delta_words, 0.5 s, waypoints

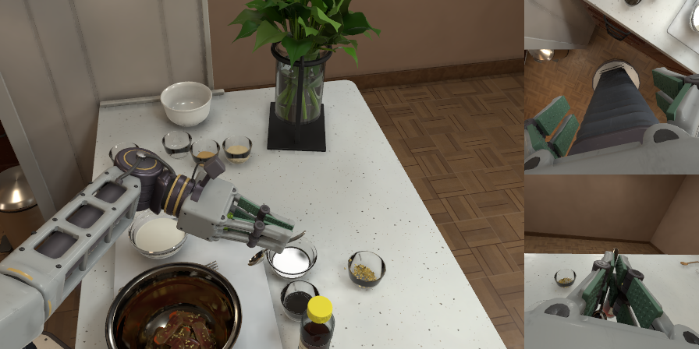R 27 599 497, 93 27 -23, -25 2 -97, 6. L -557 504 826, 0 100 0, 83 0 -56, 112. Camera 851, 0 69 72, 100 0 0

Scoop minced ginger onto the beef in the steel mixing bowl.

R right 101 down 42 away 27 tipaway 3 cw 7 tipleft 6 close 6 L right 0 tipaway 0
